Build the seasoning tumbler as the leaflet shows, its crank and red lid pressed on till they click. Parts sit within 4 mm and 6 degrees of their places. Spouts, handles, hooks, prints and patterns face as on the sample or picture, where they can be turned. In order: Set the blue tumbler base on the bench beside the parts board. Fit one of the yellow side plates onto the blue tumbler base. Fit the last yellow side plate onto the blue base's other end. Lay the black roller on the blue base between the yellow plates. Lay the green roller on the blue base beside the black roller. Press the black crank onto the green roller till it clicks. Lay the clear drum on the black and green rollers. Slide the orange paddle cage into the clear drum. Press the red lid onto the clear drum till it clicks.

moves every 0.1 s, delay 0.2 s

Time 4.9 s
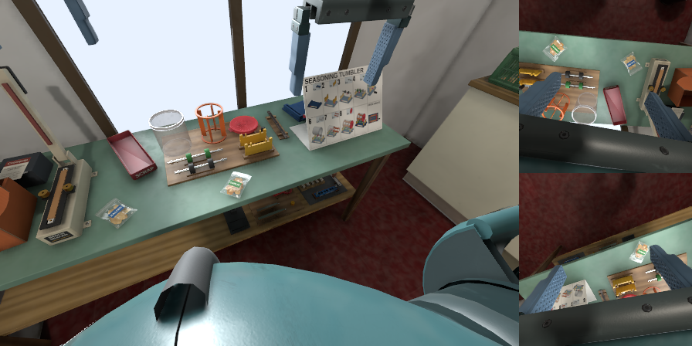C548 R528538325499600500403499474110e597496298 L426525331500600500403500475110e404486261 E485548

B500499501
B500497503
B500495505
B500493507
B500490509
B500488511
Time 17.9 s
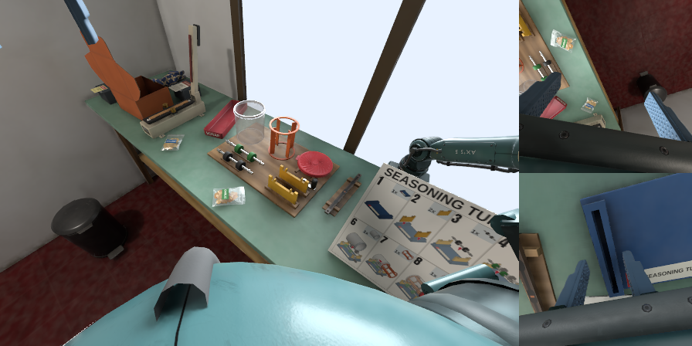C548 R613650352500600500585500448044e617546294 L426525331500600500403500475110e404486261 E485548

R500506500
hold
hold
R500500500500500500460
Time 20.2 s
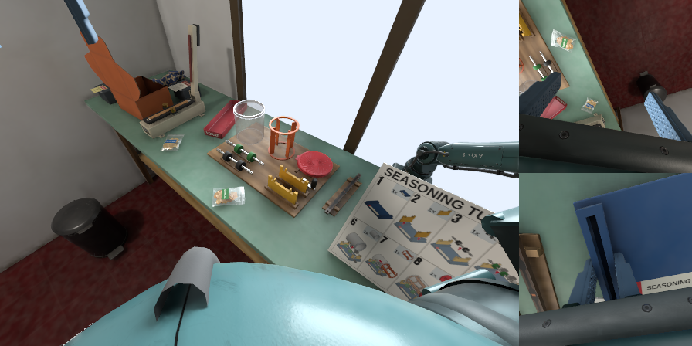C548 R613650352493600504585508448024e618547292 L426525331500600500403500475110e403486261 E485548

R500483501
R500483500
R499487501
R499491500
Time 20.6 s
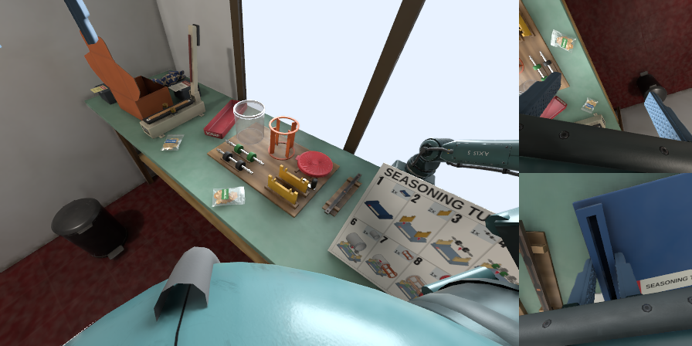C548 R613647352492600505585509448025e620546290 L426525331500600500403500475110e403486261 E485548

hold
hold
R501491500501500503500
R501487499504500507500
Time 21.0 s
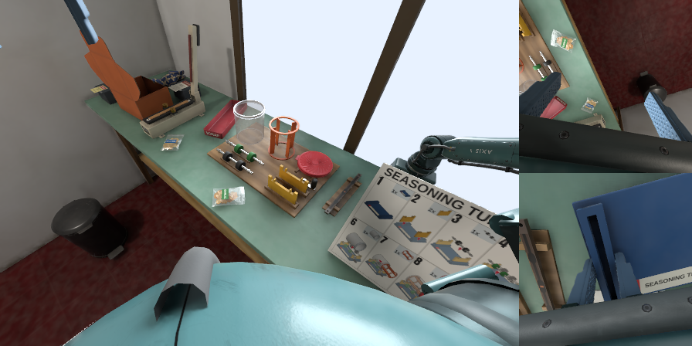C548 R613645352492600505585509448025e620545290 L426525331500600500403500475110e403486261 E485548

R501484499506500510500
R500482498507500511500
R501477499507500512500
R502474498507500512500
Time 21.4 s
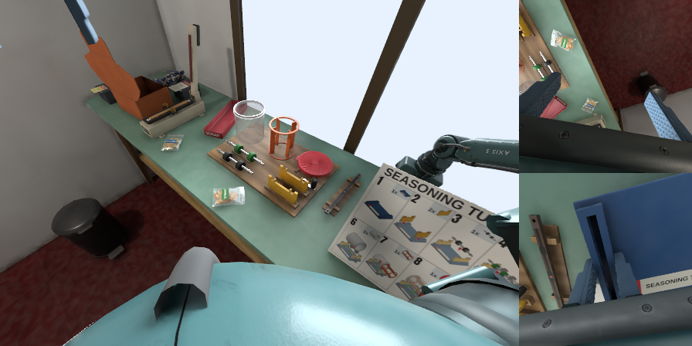C548 R613642352480597512583523449024e623545286 L426525331500600500403500475110e403486261 E485548

R502472499508500513500
R503472498508500513500
R502476499508500514500
R503474498508500514500
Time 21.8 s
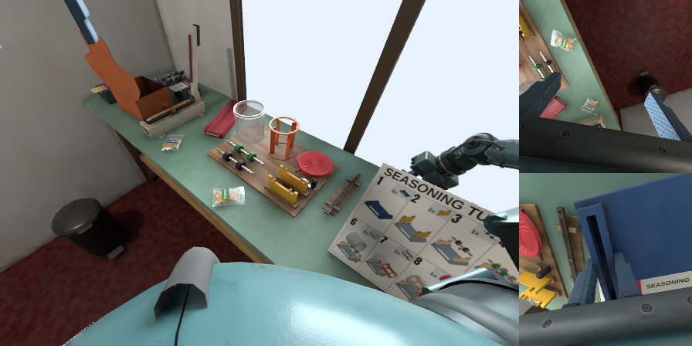C548 R614632351463590522577543453024e626543278 L426525331500600500403500475110e403486261 E485548

R502473498509500515500
R503473498509500515500
R504478496508501513500
R503478498508501514500
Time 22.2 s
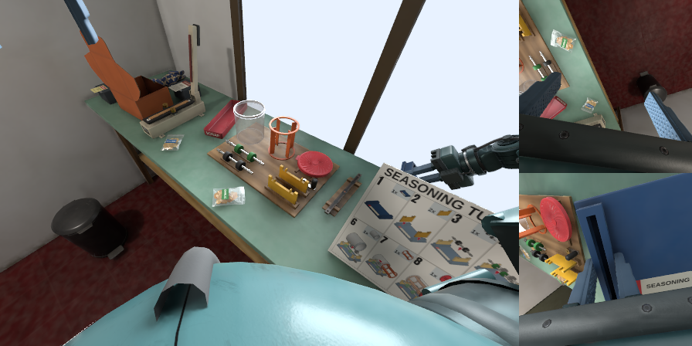C548 R616623351446578532567563460024e628542272 L426525331500600500403500475110e404486261 E485548

R503479498509500514500
R504480497508500514500
R504482498508500514500
R503483498508500514500
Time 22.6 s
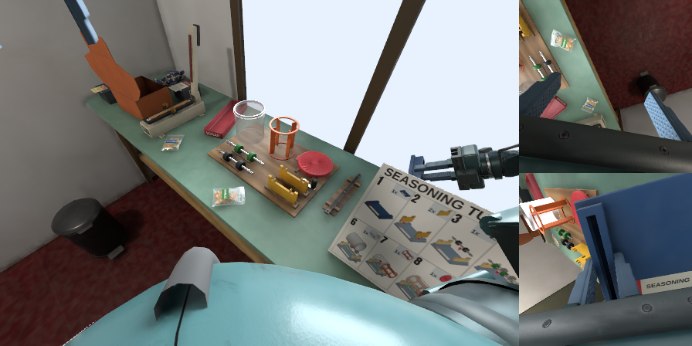C548 R617615350433562540553578468024e629541269 L426525331500600500403500475110e404486261 E485548

R503485498508500513500
R503486497508501514500
R503488498509501514500
R503489498509500514500
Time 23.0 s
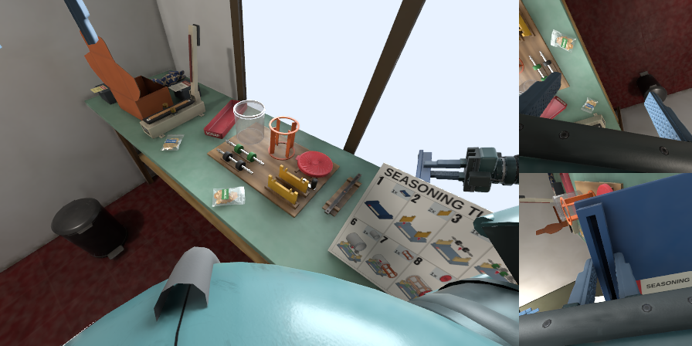C548 R619611349424546546540589476024e628542271 L426525331500600500403500475110e404486261 E485548

R503487498509500514500
R503484498508500513500
R501473499506500509500
R499462500503500504500
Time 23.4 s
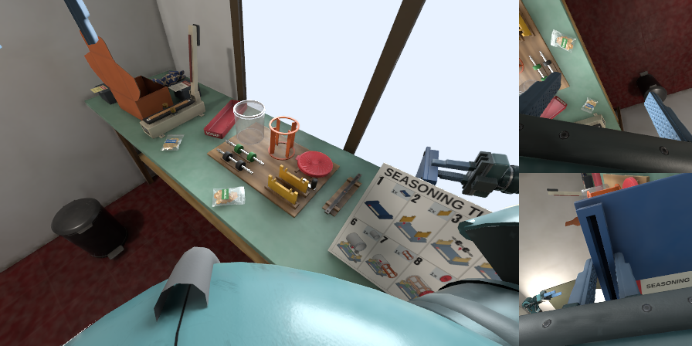C548 R620607348417523550519597488024e626546277 L426525331500600500403500475110e403486261 E485548

R491457505
R481459511
R470466519502500503500
R464471525
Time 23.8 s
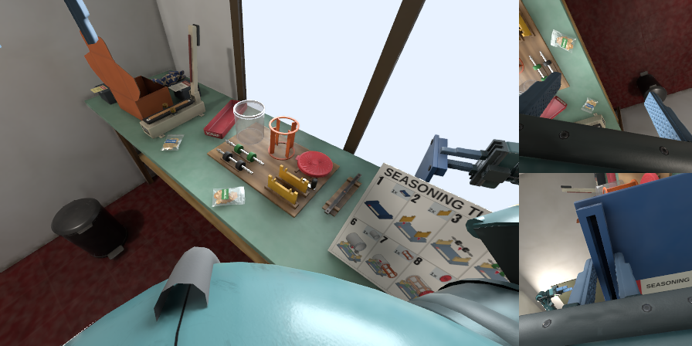C548 R619595349416519551516598490024e628543272 L426525331500600500403500475110e403486261 E485548

R460476527
R460476527
R460476526
R460476525501499502500
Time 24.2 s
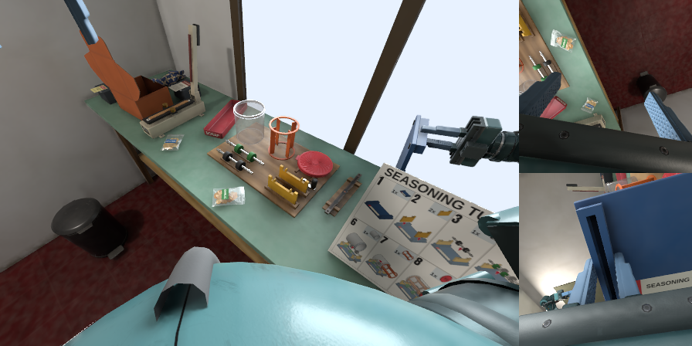C548 R604586360416518551515598490024e629541269 L426525331500600500403500475110e403486261 E485548

R458475522501498502500
R456476516501497502500
R453477504502496502500
R453478492502494502500
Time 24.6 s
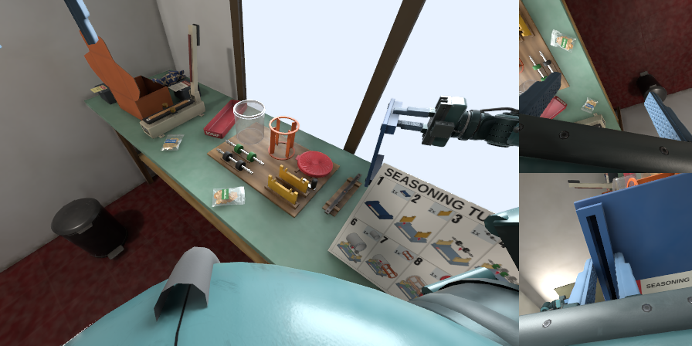C548 R587580370415518550515598490024e628541273 L426525331500600500403500475110e403486261 E485548

R455481478501492501500
R459483470501491501500
R461486465501491502500
R462486463501491502500
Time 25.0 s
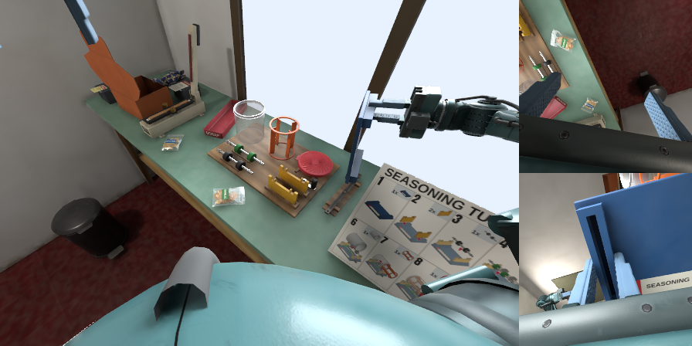C548 R569574366411518542516598492024e628541273 L426525331500600500403500475110e404486261 E485548

R462487463501490501500
R464487463501490501500
R468488468501491502500
R475489474501493502500
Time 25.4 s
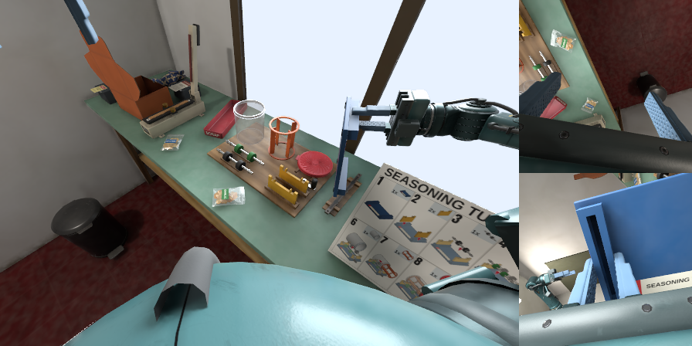C548 R553571352406518530517598494024e629540269 L426525331500600500403500475110e404486261 E485548

R485492485
hold
hold
hold
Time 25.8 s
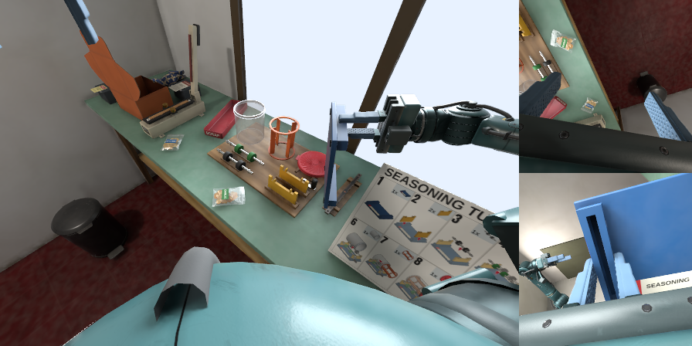C548 R543569343404517522516599496024e630539267 L426525331500600500403500475110e404486261 E485548

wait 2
R499494498500500502500
R499493498
hold
R499494498501500502500
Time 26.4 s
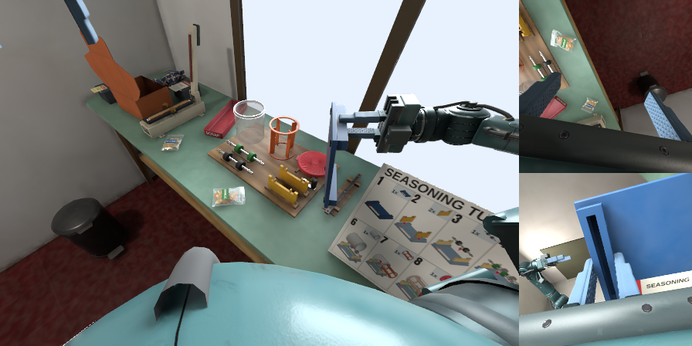C548 R544569343404517522516599496024e630539267 L426525331500600500403500475110e404486261 E485548

hold
hold
R500495499
B501502498
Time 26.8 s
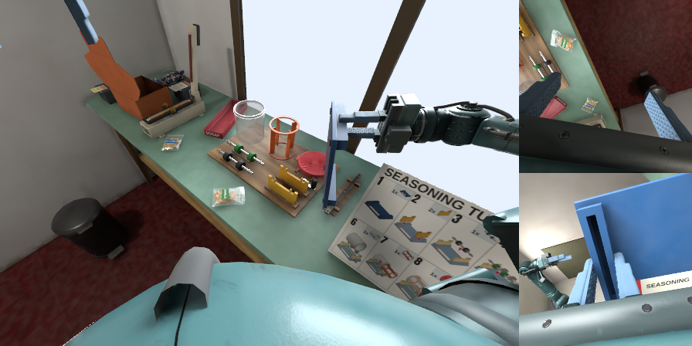C548 R543568343404516522515599496024e630539267 L426525331500600500403500475110e404486261 E485548

B502504495
B503507493
B504510490
B505513487
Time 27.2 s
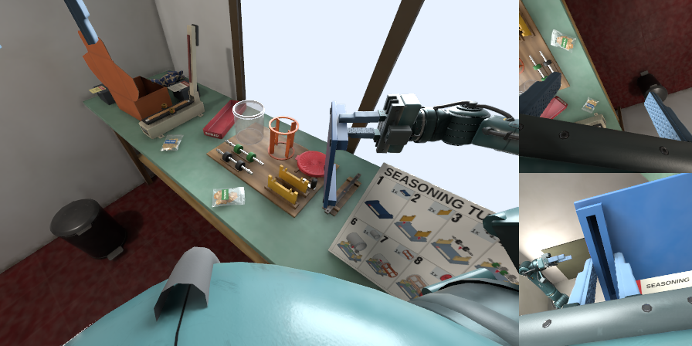C548 R543568343404516522515599496024e630539267 L426525331500600500403500475110e404486261 E485548

B506515485
B507517482
B509519480
B510522477
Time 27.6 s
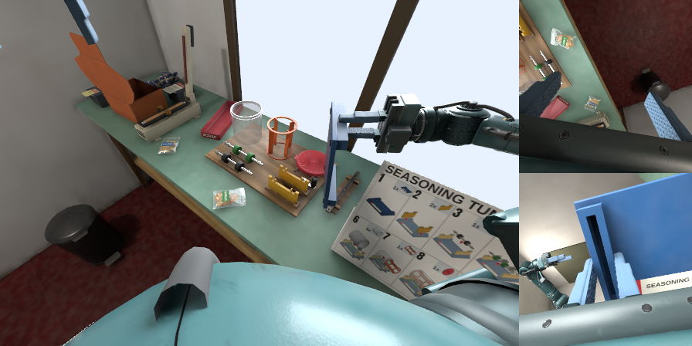C548 R543568343404516522515599496024e630539268 L426525331500600500403500475110e404486260 E485548

B511524475
B511526473
B512528471
B513530469
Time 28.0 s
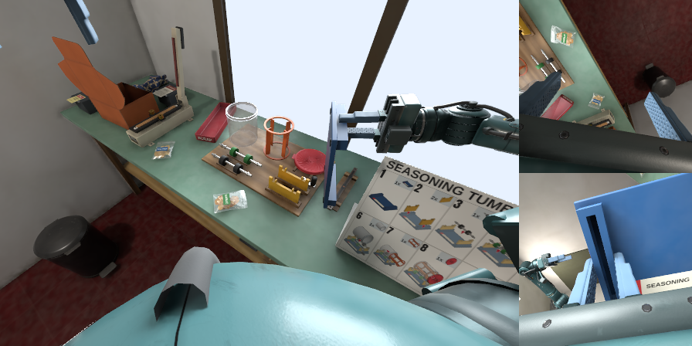C548 R543568343404516522516599496024e631539268 L426525331500600500403500475110e405486260 E485548

B514532467
B515533465
B516535464
B517536463
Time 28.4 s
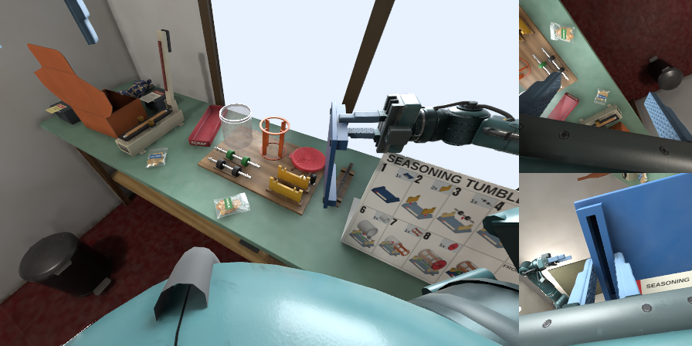C548 R543568343404516522516599496024e631539269 L426525331500600500403500475110e405486260 E485548

B517537461
B517538460
B517539459
B518540458
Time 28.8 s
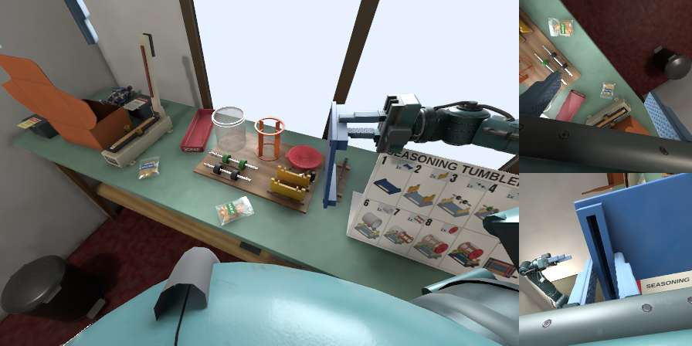C548 R543568343404516522516599496024e631539269 L426525331500600500403500475110e405486259 E485548

B519540458
B519540458
B519540458
B518541457
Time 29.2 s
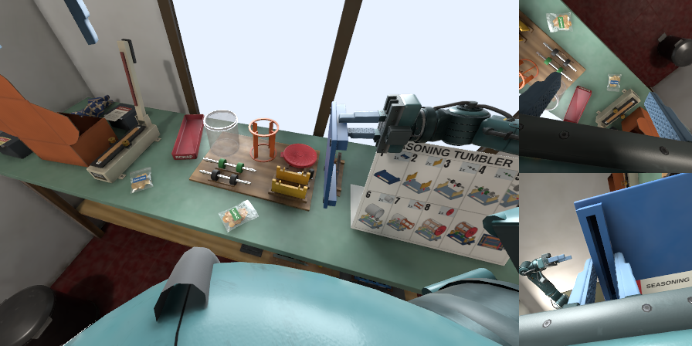C548 R543568343404516522516599496024e631539269 L426525331500600500403500475110e405486259 E485548

B518541457
B518540458
B519539459
B518539459
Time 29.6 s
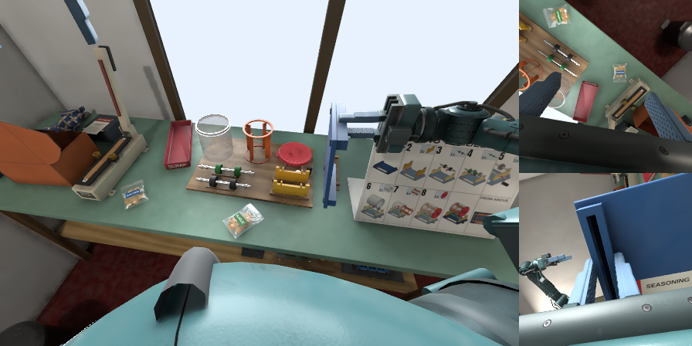C548 R544568343404516522516599496024e631539269 L426525331500600500403500475110e405486259 E485548

B518539459
B517538461
B516536463
B515535464
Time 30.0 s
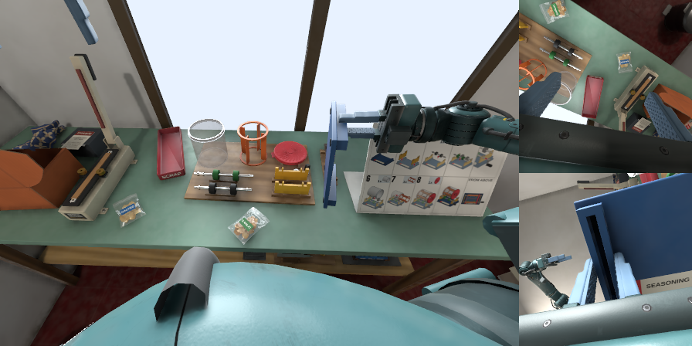C548 R543568343404516522516599496024e631539269 L426525331500600500403500475110e405486259 E485548

B515533465
B515532466
B514530468
B513529470
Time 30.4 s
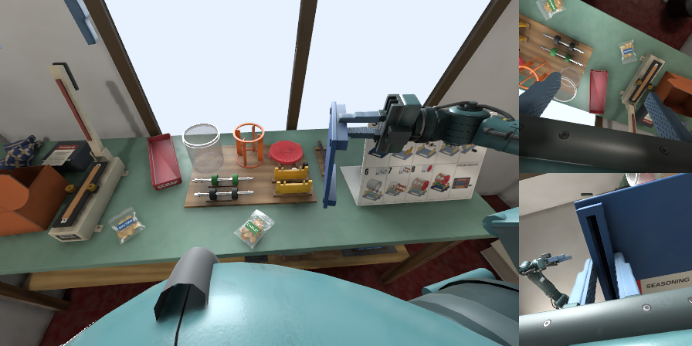C548 R543568343404516522516599496024e631539268 L426525331500600500403500475110e405486260 E485548

B511527473
B510525474
B510522477
B509520479
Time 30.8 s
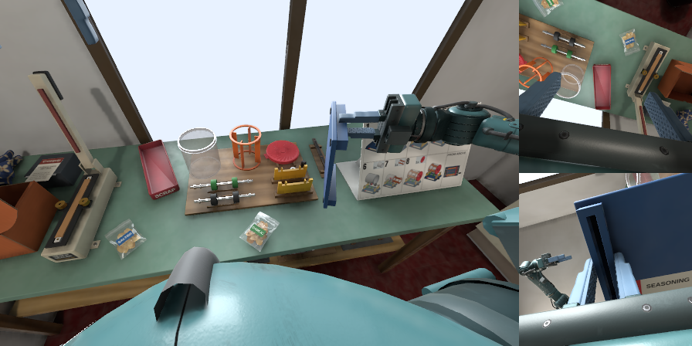C548 R543568343404516522516599496024e631539268 L426525331500600500403500475110e405486260 E485548

B508518482
B507515484
B506513486
B504510489
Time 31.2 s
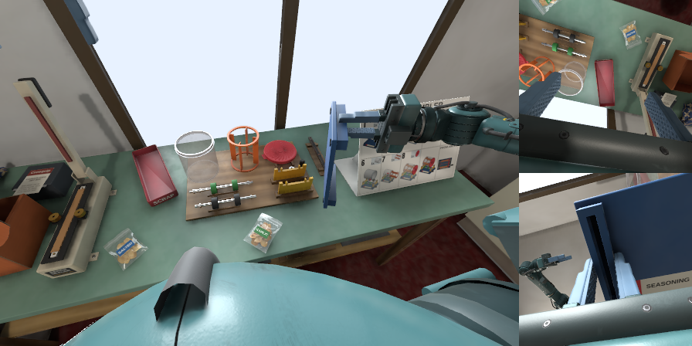C548 R543568343404516522516599496024e630539268 L426525331500600500403500475110e404486260 E485548

B503508492
B502505495
hold
hold
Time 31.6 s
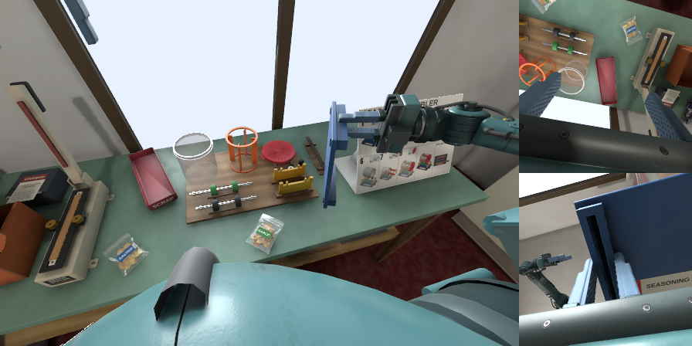C548 R543568343404516522515599496024e630539267 L426525331500600500403500475110e404486261 E485548

hold
R511506498501495502500
R521517498501490502500
R532529499500486501500
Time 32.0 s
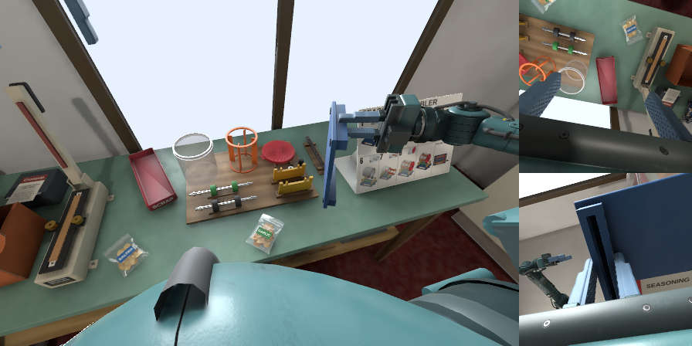C548 R544569343404516522515599496024e630539267 L426525331500600500403500475110e404486261 E485548

R537531498501483501500
R540535497501482501500
R539534498501482502500
R535534498501483502500
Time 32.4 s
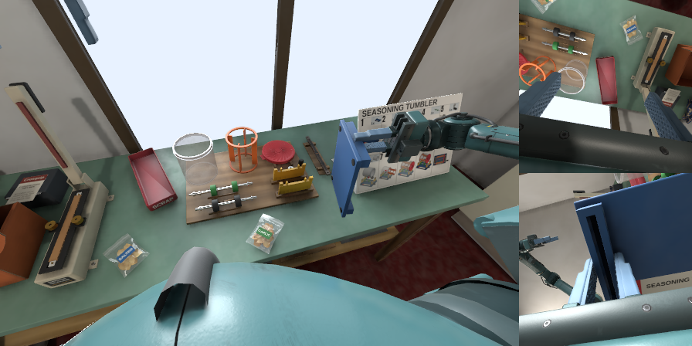C548 R555581342401516502516599499024e627542275 L426525331500600500403500475110e404486261 E485548

R529533498501486502500
R518530498501492502500
R507526498500496502500
R500517498
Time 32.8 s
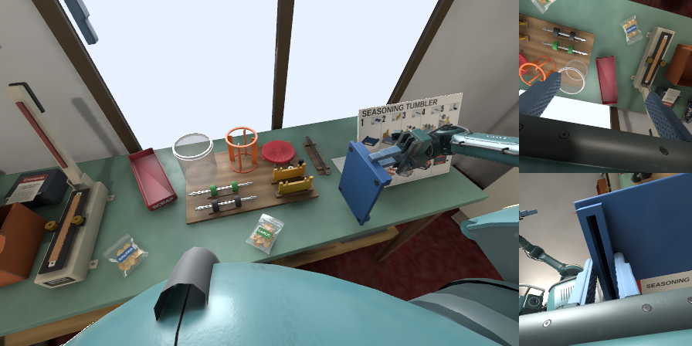C548 R571597342404516478516599504024e620549289 L426525331500600500403500475110e403486261 E485548

R498509498499500501500
R494502498501501497500
R490500496502500493500
R486501495504500490500
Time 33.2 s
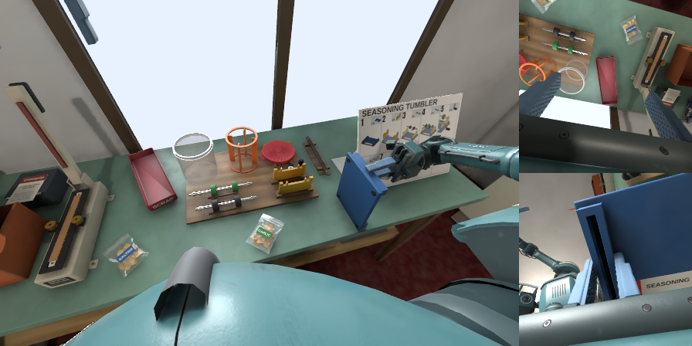C548 R572607341405517475516599504024e616555294 L426525331500600500403500475110e404486261 E485548

R484503495504500488500
R483504494505500486500
R484506494505500485500
R485507495505500486500
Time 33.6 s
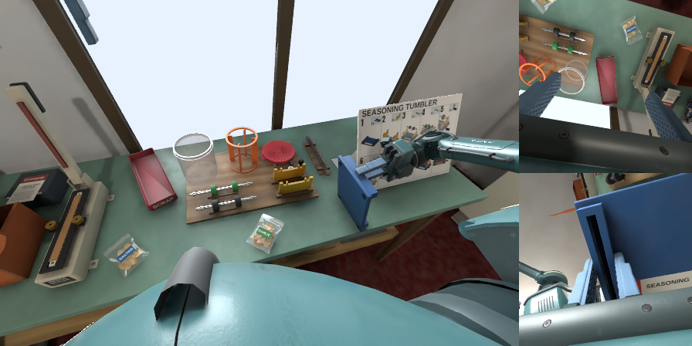C548 R566608340409533476532594508024e619550291 L426525331500600500403500475110e404486261 E485548

R484509495504500486500
R484510495504500486500
R485512495504500486500
R485512495504500487500e499494504
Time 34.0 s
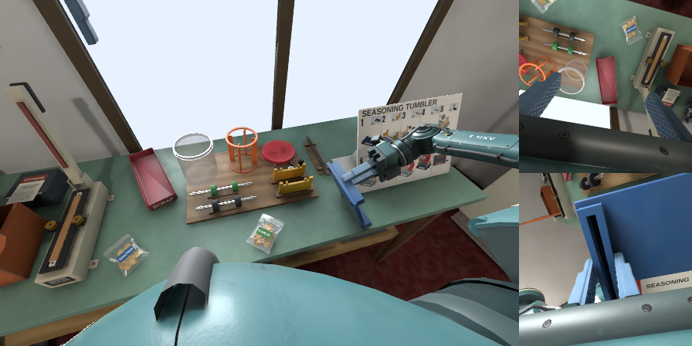C548 R559613338419554479552584513024e622547287 L426525331500600500403500475110e404486261 E485548

R485513495504500487500e498496504
R486515495504500487500e497498506
R487516496504500487500
R488516496504500487500
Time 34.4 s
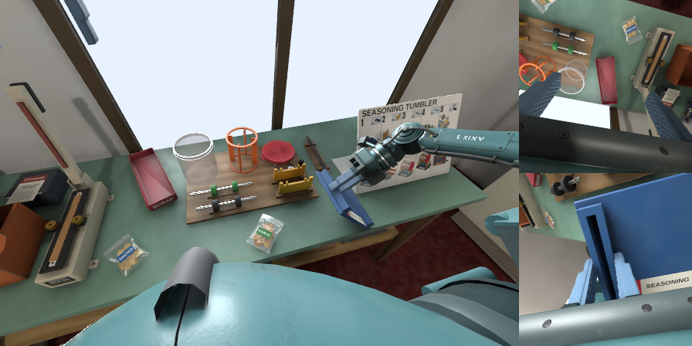C548 R552619336432571482569570518024e621545288 L426525331500600500403500475110e404486261 E485548

R487517496504500488500
R489519496504500487500
R489519497504499487500
R490520497504499488500
